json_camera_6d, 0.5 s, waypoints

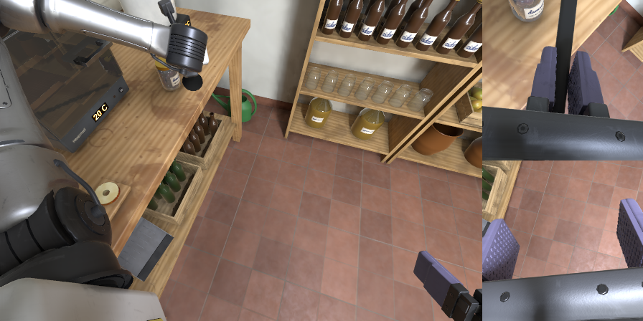R 293 137 293, -4 -36 93, 100 -7 2, 94. L -148 -274 606, -23 -31 92, 96 -25 16, 15. Base. Head 57 58. Camera 562, 0 -53 -85
{"right": {"position": [0.293, 0.137, 0.293], "rotation": [-0.062, -0.929, -0.365, 0.997, -0.072, 0.015], "gripper": 0.094}, "left": {"position": [-0.148, -0.274, 0.606], "rotation": [-0.181, -0.919, -0.351, 0.956, -0.248, 0.157], "gripper": 0.015}, "base": [0.000, 0.000, 0.000], "head": [1.002, 1.008]}

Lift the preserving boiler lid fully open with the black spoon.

{"right": {"position": [0.293, 0.136, 0.293], "rotation": [-0.062, -0.929, -0.365, 0.997, -0.073, 0.015], "gripper": 0.094}, "left": {"position": [-0.147, -0.274, 0.606], "rotation": [-0.181, -0.918, -0.352, 0.956, -0.248, 0.155], "gripper": 0.000}, "base": [0.102, 0.084, -0.101], "head": [1.002, 1.008]}
